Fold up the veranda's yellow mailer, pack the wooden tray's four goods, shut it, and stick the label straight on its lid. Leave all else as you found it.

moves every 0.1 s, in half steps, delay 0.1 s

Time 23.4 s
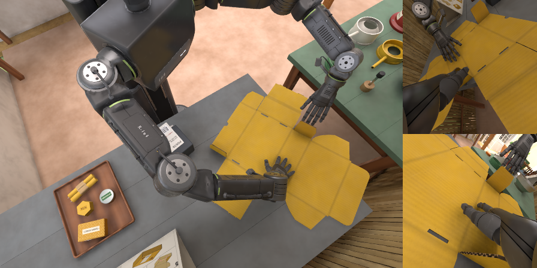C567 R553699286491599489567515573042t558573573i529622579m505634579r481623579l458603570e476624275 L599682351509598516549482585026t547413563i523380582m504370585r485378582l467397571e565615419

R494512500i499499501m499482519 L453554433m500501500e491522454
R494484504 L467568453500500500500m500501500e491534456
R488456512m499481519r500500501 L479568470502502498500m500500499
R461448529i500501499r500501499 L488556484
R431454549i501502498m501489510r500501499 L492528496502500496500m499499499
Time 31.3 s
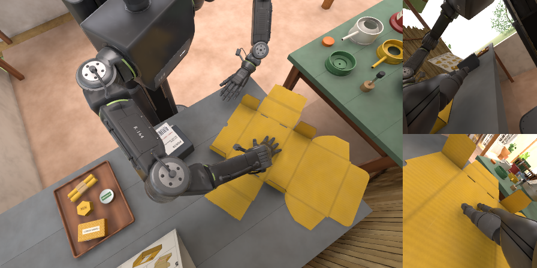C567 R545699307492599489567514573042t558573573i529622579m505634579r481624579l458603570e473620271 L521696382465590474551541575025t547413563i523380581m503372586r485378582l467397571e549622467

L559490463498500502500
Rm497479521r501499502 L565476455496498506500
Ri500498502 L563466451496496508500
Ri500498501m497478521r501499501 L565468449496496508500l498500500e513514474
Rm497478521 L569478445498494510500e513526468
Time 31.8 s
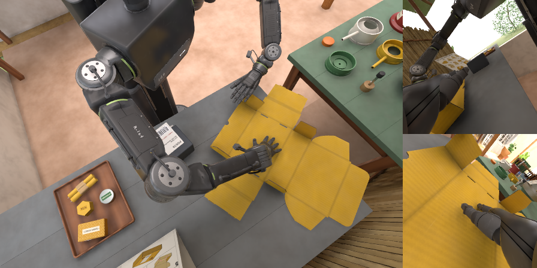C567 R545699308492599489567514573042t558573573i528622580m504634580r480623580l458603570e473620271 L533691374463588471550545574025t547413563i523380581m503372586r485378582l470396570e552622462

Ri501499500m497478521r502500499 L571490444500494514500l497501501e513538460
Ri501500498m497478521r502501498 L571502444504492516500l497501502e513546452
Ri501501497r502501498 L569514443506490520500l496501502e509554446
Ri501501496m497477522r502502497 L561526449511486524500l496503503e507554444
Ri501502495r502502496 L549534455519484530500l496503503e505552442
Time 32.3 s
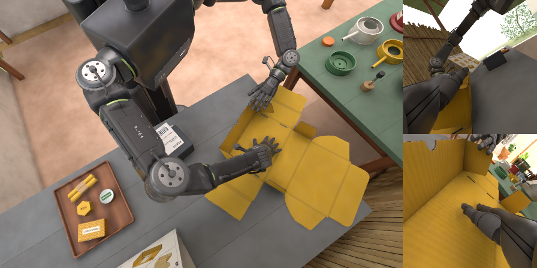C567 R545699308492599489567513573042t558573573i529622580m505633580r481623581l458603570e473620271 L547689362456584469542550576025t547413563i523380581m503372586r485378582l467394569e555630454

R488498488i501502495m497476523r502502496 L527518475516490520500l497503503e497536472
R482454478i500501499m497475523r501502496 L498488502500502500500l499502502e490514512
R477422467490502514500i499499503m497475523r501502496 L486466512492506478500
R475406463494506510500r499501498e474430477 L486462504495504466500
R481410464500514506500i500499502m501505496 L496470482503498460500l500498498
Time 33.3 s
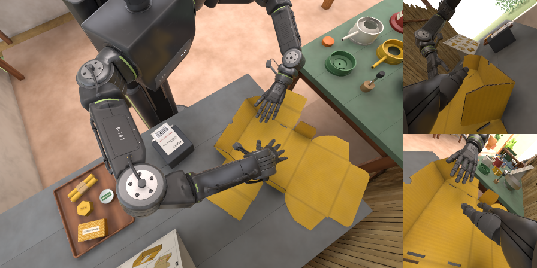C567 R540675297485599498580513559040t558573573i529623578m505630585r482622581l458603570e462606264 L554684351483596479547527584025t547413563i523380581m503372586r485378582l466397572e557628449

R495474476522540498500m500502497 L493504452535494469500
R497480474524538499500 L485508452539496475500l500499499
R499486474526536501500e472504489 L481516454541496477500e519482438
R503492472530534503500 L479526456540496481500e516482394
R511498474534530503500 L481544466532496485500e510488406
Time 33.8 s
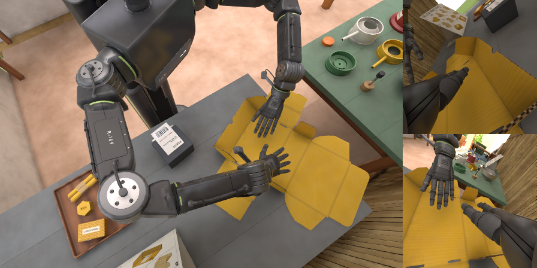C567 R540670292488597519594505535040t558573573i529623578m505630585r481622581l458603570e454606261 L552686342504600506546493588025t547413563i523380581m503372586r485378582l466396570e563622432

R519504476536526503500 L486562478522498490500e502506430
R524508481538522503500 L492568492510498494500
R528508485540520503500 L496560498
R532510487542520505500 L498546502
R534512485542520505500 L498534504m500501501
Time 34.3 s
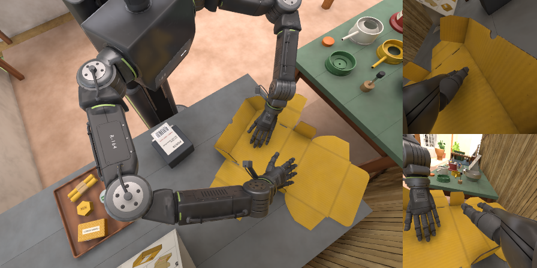C567 R545670288491587548598501518040t558573573i529623578m505630585r481622581l458603570e454613261 L551697338509598517544480588027t547413563i523380581m504368581r485378582l466395570e564624419

R540516483542518505500 L498530502
R542520481540518503500 Lm500504506
R540524483534514503500 Lm500505508
R534530487526510503500e541552535 Lm500506509
R528554489516506502500e543558543 Li499503504m500507510r499504504
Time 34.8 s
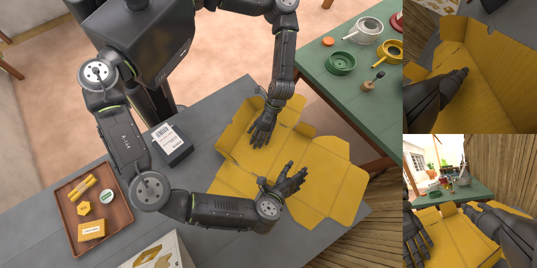C567 R554673286495569572600501506040t558573573i529623578m505630585r481622581l458603570e462624266 L551699338508599513544485589030t547413563i523377578m504365577r486376579l466395570e563626420

R520588488508504500500 Lm500509512r499504505
R510588490 Li499504505m500510513r499505505
R504560496 Li499504505m500512515
Li499505505m500513515r499505506
Li499504505m500514515r499504505
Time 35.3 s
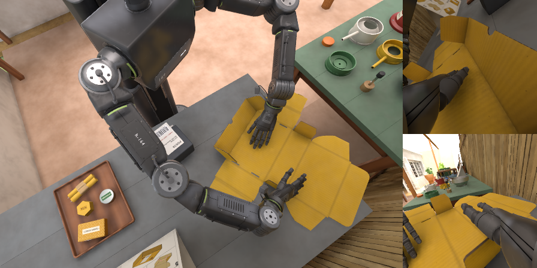C567 R557687284497565576600501504040t558573573i529623578m505630585r481622581l458603570e471636276 L551699338508599512544486589028t547413563i523378580m504366579r485378580l466395570e563626421

Li499504505m500514515r500504505
Lm500514515
R492500506 Li499503503m500513514
R480500516498498500500 Lm500514515r500504504
R467492523498494498500
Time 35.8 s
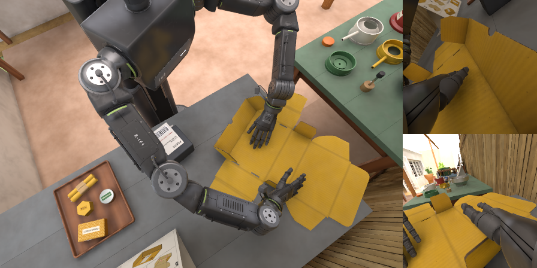C567 R556687285497566575600501503040t558573573i529623578m505630585r481622581l458603570e470636275 L551699337507599511544486589027t547413563i522379581m503367581r485378582l466395570e563626421

R459480525496490496500 Li499504504m500515516
R451476525494486490500 Lm500516516
R445478525496482480500
R443484523501480470500l500501499 Lm500517517
R443490523505478464500r500503496 Lm500518517
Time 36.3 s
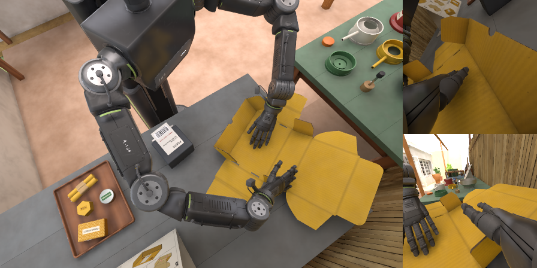C567 R548682289496569572599493513040t558573573i529623578m505630585r481623581l458605568e459635268 L550699337507599511544487589027t547413563i523380582m504368581r485379582l466395570e563626421

R445498525507480462500
R445504525507482462500r500502498l501498503 Lm500519518
R443514529507482462500l501497504 Lr500503504
R439524531505482462500r500499501l501497504
R437536535501482462500l501497504e444552519 Lm500519518r500503503
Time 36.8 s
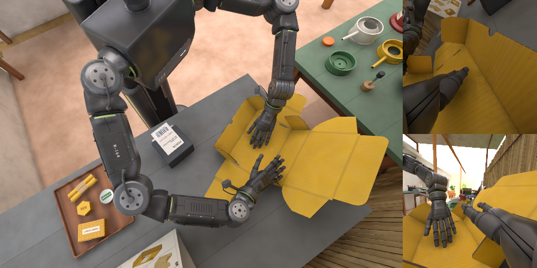C567 R537681294505568574590464526040t558573573i529623578m505630585r481625578l459605567e446641267 L550699337507599511544487589026t547413563i522380582m503368582r485379583l466395570e563626421

R435548537495484464500e441556525 Lm501520518r500502503
R449548531495490474500l499497505 L502496508m501520519
R470536519498494488500l498496505 L502456508
R488522508 L504430516510500498500m501521519
L505424524496502502500i501498498m501518514r500499499
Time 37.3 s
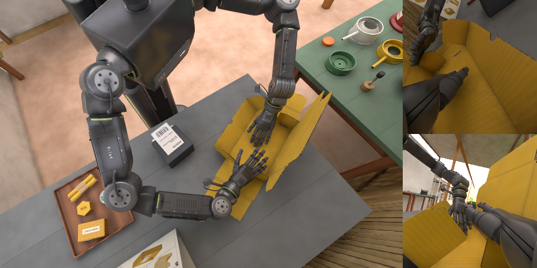C567 R526687299515569571576446536040t558573573i529623578m505630585r481624579l462605568e435650270 L550695338508599515544483588019t547413563i522383585m504380595r485381585l466395570e564625421

L505438536482504508500i501497497m500495496
L505454546472506513500i501497497m500485487r500499498
Rl496496504 L505468554466508517500m500484486
Rl495496504 L503478558464508521500m500490490
L499486562463508525500r500497496
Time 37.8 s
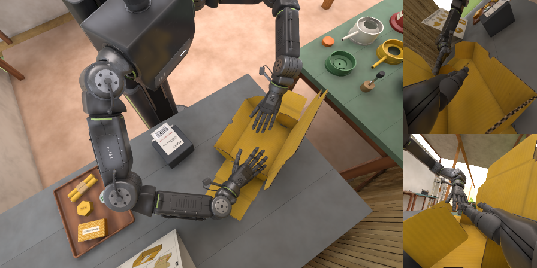C567 R526687300515569571576446536040t558573573i529623578m505630585r481624579l462605569e434650270 L551683346501600497548502588024t547413563i523380582m504374589r485381586l466395570e563621436

L495494566467508529500
Rl494495504 L480502572471508531500
L462508579473510535500e458514579
Rl493495503 L442516583477512538500r500501500e458510571
Rl493496502 L430522584479512540500r500498497
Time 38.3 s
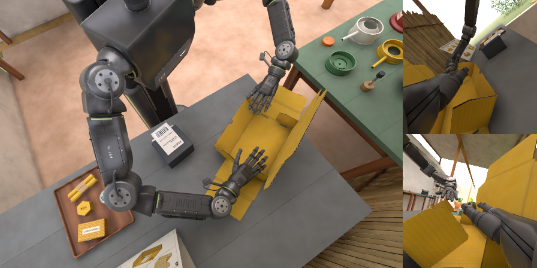C567 R526687300515569571576446536040t558573573i529623578m505630585r481624579l461604570e434650270 L546682361478595476550532581025t547413563i523380582m504371586r485381585l466395570e555625455

Rl493496502 L440520569485510532500
L463514539492506520500
Rl494497502 L486506516
hold
L500502500
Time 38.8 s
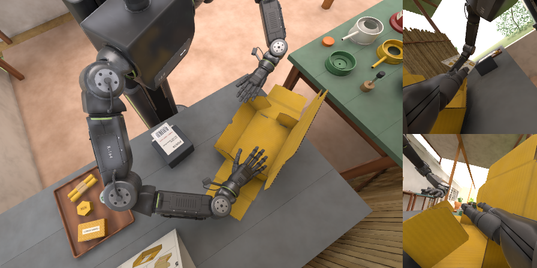C567 R526687300515569571576446536040t558573573i529623578m505630585r481624579l458605568e434650270 L536684372462587469547547574025t547413563i523380582m504371586r486381585l466395570e549627465

hold
hold
Rl496495504
Rl496495505 L500504498
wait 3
L504504496
L516518484500500502500
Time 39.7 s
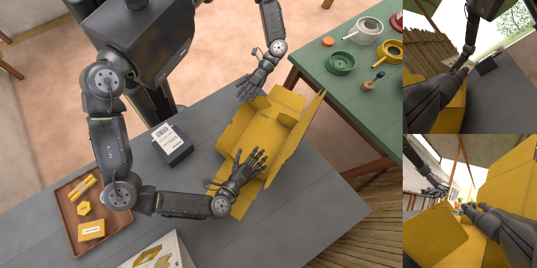C567 R526687300515569571576446537040t558573573i529623578m505630585r481624579l458604568e434650270 L536685372461587470547547575025t547413563i523380582m504371586r485381585l466395570e549627465

Rl496495504 L533530471500498504500
L547528457502496508500
Rl496495504 L555518451504494512500
Rl496496503 L559518451506492514500r500501500l500501501
R500512500504500506500 L555526453508490518500r500498497
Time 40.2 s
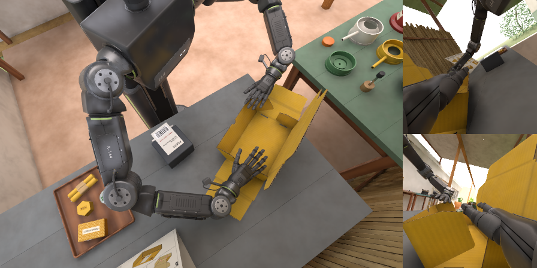C567 R526687300515569571576446537040t558573573i529623578m505630584r481624579l458603570e434650270 L544688365457585469543549576025t547413563i523380582m504371586r485381585l467394569e552632458

R502520496496498498500l496497502 L547532459514488522500
R502528492484498490500 L535532467517486526500r499496495l499502502
R502534488478496484500 L520524478516490520500r499497496l500503503
R502534488476496483500l496497502 L508512490r499498496
R502528492484496490500 L506480502506498502500r499498496
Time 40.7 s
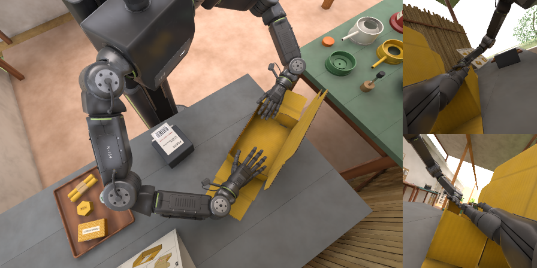C567 R527690298521575563570443544040t558574573i529623578m505630584r481624579l458603569e434651271 L552692357447580472530548582025t547413563i523380582m504371586r486379584l466398572e554638447

Rl497497503 L512452508502502494500r499498496l500499500
R500518500500500504500 L534440521500504482500r500498496l500499499
Rt500498503 L553446533501508470500r501500500e509448526
R500518500t500497503 L569460544501510462500l500499498
Rt500497504l499496504 L577472548503510458500r500501500l500498498
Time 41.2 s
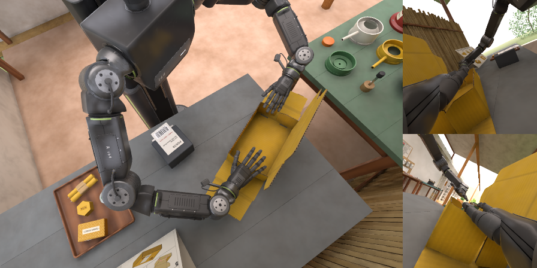C567 R527691297525578558567443548038t558575571i529623578m505630584r481624579l457604568e433651271 L559683362457586474537543582025t547413563i523380582m504371586r486380584l467398574e556632450

L579480552505510456500l500498498
Rt500496504 L581484554509510456500r500501500l500499498
Rt499496505 L581490556515508458500r499496495l500499498
Rl499498503 L577494556521506460500
Rt499496505 L567498553527502465500l499499498
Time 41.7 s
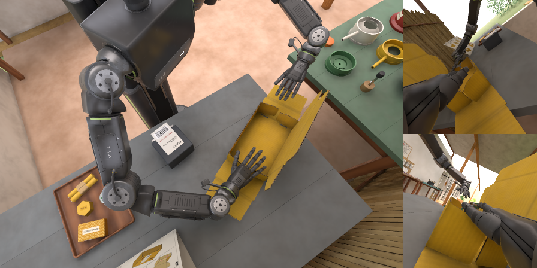C567 R527691297524578558567444548039t559575571i529623578m505630584r481624579l458603569e433651271 L577679374485597482554524581025t547413563i523380582m504371586r486382587l467398573e556624455

Rt498497505l499498503 L557500551533500469500
Rt498497505 L551504547537500471500e504472502
L549504547539500473500e508474494
L549506551539500477500l500498498e508476492
Rt499496505 L551510557536498479500r500501500
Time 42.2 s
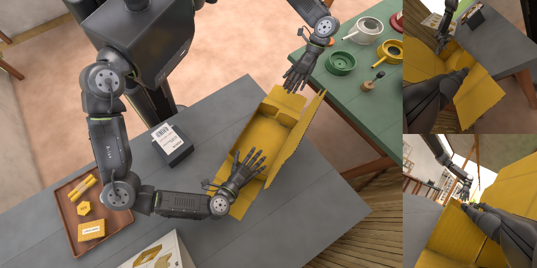C567 R527691297524578558567443548041t559573573i529623578m505631584r481624579l459604568e433651271 L589679386507600507556490582025t547413563i523380582m504371586r485381585l466398573e556618456

Rl498496504 L553520563528498485500r500498497
L555536567518500490500l500499498
Rt497497504 L549566563
Rt497497504 L541586557
L527572539l500499499
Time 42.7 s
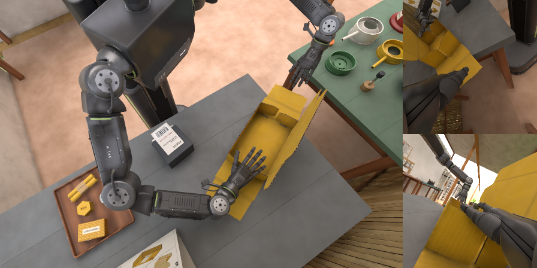C567 R527690297524578558567443548041t558573573i529623578m505631584r481624579l459603570e433651271 L601687401515596522554473579025t547413563i523380582m504371586r485381586l467397573e557618455

Rt498497503l497498501
hold
L500504498l500499498
Rt502496504l497498500
Rt503495504l497498500 L500508498
Rl497498500 L500530494494500504500l500499499
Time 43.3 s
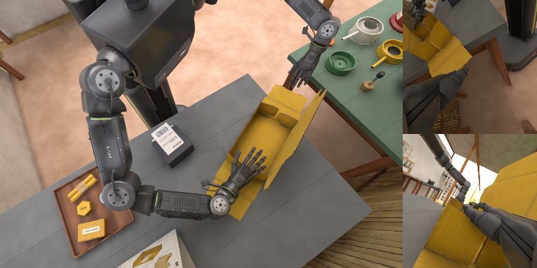C567 R527690297524578558567443548040t555574573i529623578m505631583r481624579l459603570e433651271 L603694404516596522554473579025t547413563i523380582m504371586r485381585l467397572e557621454

Rt501497503l497498499 L500552492488500510500
Rl497499499 L496560484486500512500
Rl497499498 L489554476486500510500l499499498
Rl497499498 L483532472488500508500
Rt501497503l497499498 L483506474488500508500
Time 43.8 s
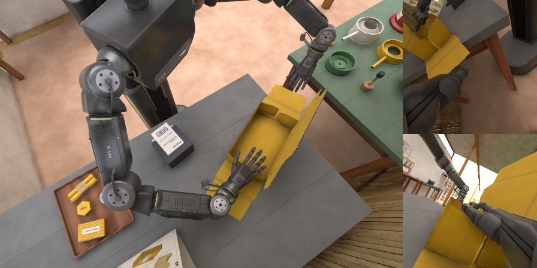C567 R527691297524578558567443548040t557574573i529623578m505631583r481624579l459604568e433651271 L602703402510598515556482581025t547413563i523380582m504371586r485381585l467396571e557627450

Rt501496504l497499498 L488476480490500508500l500499499
Rl497499498 L492454486490500508500l500499499
Rl496499498 L494434488488500508500e502470518
Rl496499498 L490424484484500510500l500499498
Rl497499498 L483418474480500514500m499499499r500501500
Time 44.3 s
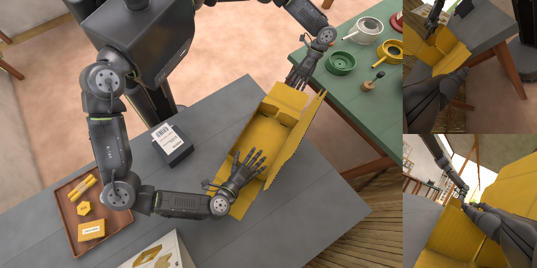C567 R527691297524578558567443548040t558574572i529623578m505631583r481624579l458606566e433651271 L599697398505600506557492582025t547413563i523380582m504372587r485381585l466396571e557626451

Rl497499498 L475416461480500516500r500498497
Rl498499498 L465416447480500516500r500497496l500499499
Rl498499499 L457422435484500514500m500498498l500499499
Rt498497505l499499499 L450432423486500512500
Rt497497505l499499499 L444444415488500510500l500499498
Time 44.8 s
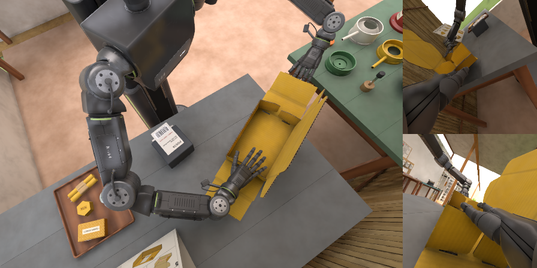C567 R527690297524578558567443548041t560573572i529623578m505631583r481624579l457606565e433651271 L593679389495600492556509582025t547413563i523380582m503373587r486381585l467397572e556621455

Rl499499499 L438460407490500508500
Rt497497505l500499499 L434474405490500508500m500497496e510498478
Rt498498503l500500498 L434488405492500506500m500497496l500499499
Rt498499502l501501497 L438498413492500506500l500499499
Rl502501499 L455502439r500501500
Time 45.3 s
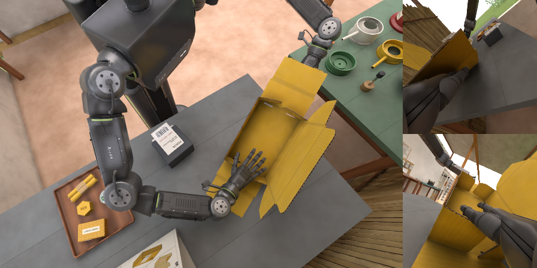C567 R527692297523578559568444547043t557571576i529623578m505631583r481624579l456604568e434651271 L580670368490598485555518581026t547413563i523380582m503371585r486381585l467397572e558620452

Rl502500501 Lr500498497l499499498
Rt500501500 Lm501500500
Rt501501499
Rt500502498 Ll500499499
Rt501502496 Ll500499499
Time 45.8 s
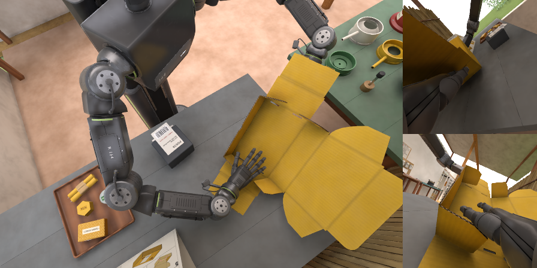C567 R527693297523578559568444547043t556571577i529623578m505631583r481624579l458604569e434652271 L574670361488598483555521581026t547413563i523380582m504370585r486381586l466397572e559621449

Rt502502497
L496500502m500501501
Rt501500499 L496498502l500499499
hold
hold
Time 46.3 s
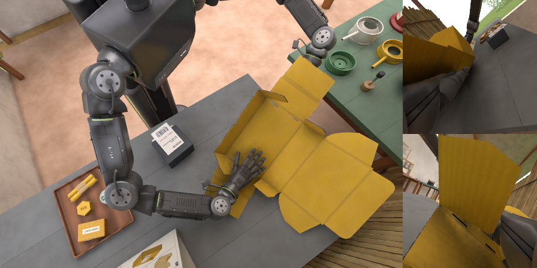C567 R527693297523577559568444547040t558574573i529623578m505631583r481624579l458604569e434652271 L574670361488598483555521581025t547413563i523380582m504371585r486381585l466397572e559621449

Ll500499498
hold
Ll500500499
R502480500490498504500
R506444500474496511500 Ll500499498
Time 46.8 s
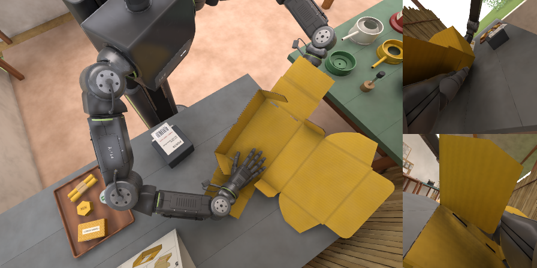C567 R527693297522578559568444547041t558574572i529623578m505631583r481624579l458604569e434652271 L574670361488598483555521581025t547413563i523380582m504371585r486381585l467398573e559621449

R512412500458492519500 Ll500499497
R516398496447490523500e529398449 Ll500498496
R520400494441490525500 Ll499498496
R524408493439490527500 Ll499498497
R526430497439490527500
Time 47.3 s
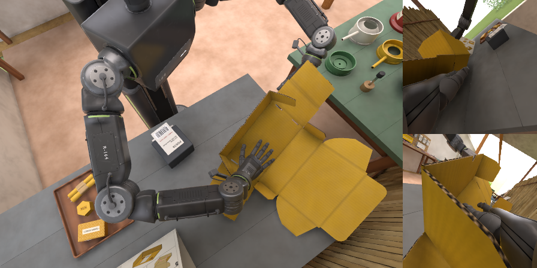C567 R530675296506595530571475566041t558574573i529623578m505631583r481624578l458604569e438636263 L574670361488598483555521581025t547413563i523380582m504371585r486381585l467398574e559621449

R524456505443492525500 L498500502
R522490518449492523500 Ll500499498
R515522532456492519500 Lr500501500
R509538538466494515500 L502502504r499498497l500498497
R503540534 L506508512
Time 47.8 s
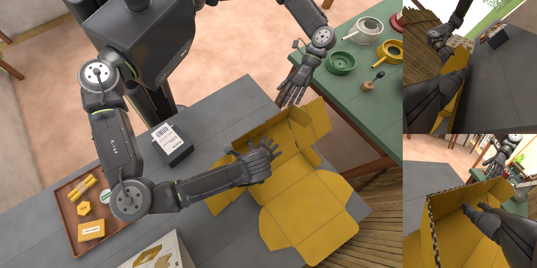C567 R534671297488599491567515573041t558574573i529623578m505631583r481624578l458604569e453623262 L574670361488598483555521581025t547413563i523380582m504371585r486382587l467399574e559621449

R501536526 L515512526l499498497
R500534520 L525516543
R500536520 L537518557r500497496
R500538518e508512506 L547522569502500498500e492496520
R500540518 L552526579506500496500e494492518
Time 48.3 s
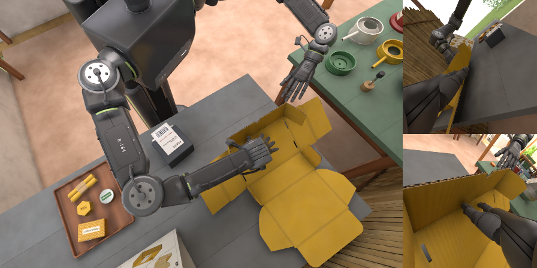C567 R535679302485598485566521572041t558574573i529623578m505631583r481624578l458604569e458625265 L580673369488598483555521581025t547413563i523380582m504371585r485381585l467399574e558622452

R500542516 L556530585508500494500
R500544514 L558534587510500492500
R502544512 L560542589512500490500
R502542510 L556548585514500490500
R500542508 L552554579516500490500
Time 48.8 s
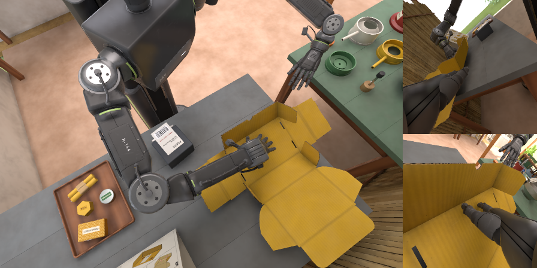C567 R536688306485598485566521572041t558574573i529623578m505631583r481624578l458604569e460629266 L593681387493599489556514582025t547413563i523380582m504371585r485381585l466398574e556622455

R500542504 L546552571514500490500
R500540504 L541544563514500490500
R500536502 L531526553510500492500r500501500l500498498
R500532502 L517508538508500492500r500498497
R498528500 L505496526506500494500l500498498
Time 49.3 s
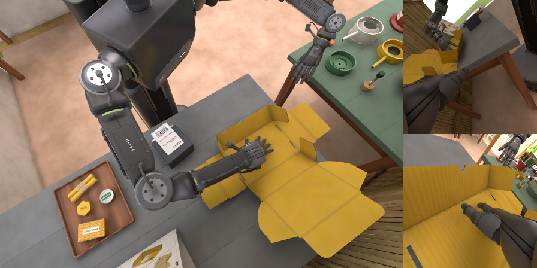C567 R536696306486598485566521572041t558574573i529623578m505632583r481624578l458604569e461634269 L602690402498600498556503583025t547413563i523380582m504371585r485382587l466398573e557624453

R496528500498500500500 Ll500498498
R496526500
hold
R498518502m499496506
Rm499495508
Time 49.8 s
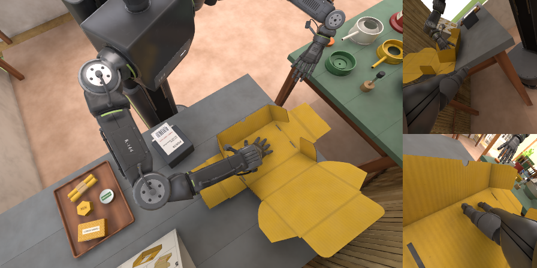C567 R536699306489599487567516572043t558574573i529623577m505636576r481625577l458604569e459636269 L602689404500600500557500582025t547413563i523380582m504371585r486381586l466396571e556623454

Ri499499502m499494509
Rm499493510r500498503
R492512498i499498503m499491511
R482508492m499490512
R464506481m499489513
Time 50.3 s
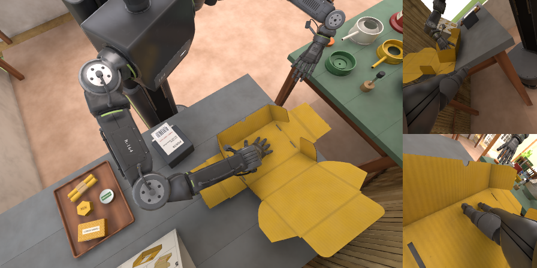C567 R536699306490599488567516573043t558574573i529624577m504636576r481625577l458604569e459636269 L602689404500600500556500583025t547413563i523380582m504371585r486381585l466396571e556624454

R447506471r500498503
R433508463i500498503m501488515r500497504e452484477
R427510458m501487515e444484477
R431510460i501497503m502486516e448482479
R441510467m502486517
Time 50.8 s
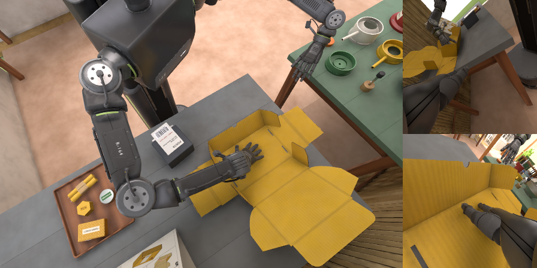C567 R525699300489599487567517572043t558574573i528623578m503635577r480624578l458604569e450634264 L603689405500600500556500583025t547413563i523380582m504371585r485381585l466396571e556623454

R457488473m502485517r501498503 L494482502500496500500
R474448477i501498502m502485517 L488448504500488500500
R490410482i501500501m502485516r501500501 L482420506500482500500e481456550
R500386486i500502499m501492508r500501498 L480404508500478500500
R504376488m500508493 L482420508500482502500
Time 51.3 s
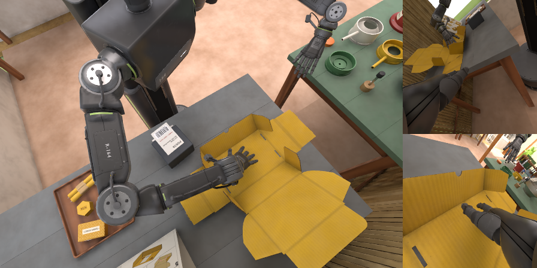C567 R519689295487598485566519572035t558574573i529622580m506620594r481622581l458604569e442629261 L601680405501600500550500586025t547413563i523380582m504371585r485381585l467396571e554620459

R506376488i500501499m499512488 L488452506
R504398490m499510489 L494480502500496502500r500501500
R502438494r500503496 Lr500498497
hold
hold
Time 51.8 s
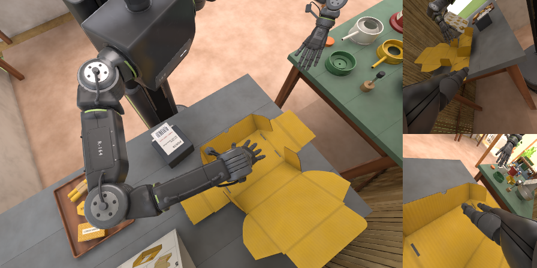C567 R520668293486598485566521572041t558574573i529623578m505632583r481622581l458604569e442619259 L599672406500600500545500589025t547413563i523380582m504371585r486382586l467396571e552615465

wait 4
R496500502
hold
hold
hold
B500500499
B500500492
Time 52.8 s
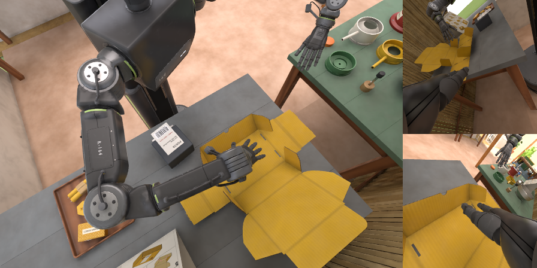C567 R520667293486598485566521572041t558574573i529623578m505632582r481623580l458604569e442619259 L599672406500600500545500589025t547413563i523380582m504371585r486381585l467396571e552615465

B501500478
B501501461
B501501448
B501501438
B502502432
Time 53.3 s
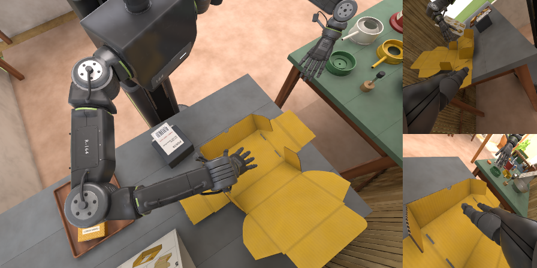C567 R510667285484598486573521565041t558574573i529623578m505632582r481623580l458604569e429619260 L601672389500600500554500584025t547413563i523380582m504371585r486381585l467396571e560615453

B502502430
B502501433
Lr500501500 B501501439
Lr500498497 B501501448
B501501461
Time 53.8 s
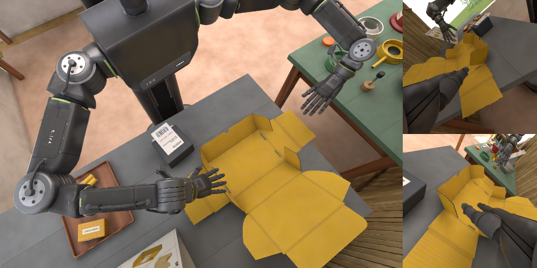C567 R484668272481598491587521544041t558574573i529623578m505632582r481623580l458604569e399619268 L598672350500600500573500568025t547413563i523380582m504371585r486381586l467396571e574615422

B501501478
hold
hold
hold
hold
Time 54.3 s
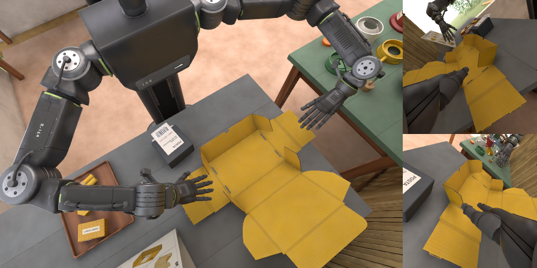C567 R475667270481598492590521538041t558574573i529623578m505632582r481623580l458604569e390619272 L595672339500600500578500562025t547413563i523380582m504371585r486381586l467396571e576615412

hold
R478496516494486512500 L448500477502500498500
R457492531488474522500e498464496 L397500454504500494500
R447496543485470526500e494454496 L359502437504500492500
R453508545490476522500e498454496 L351502433504500492500
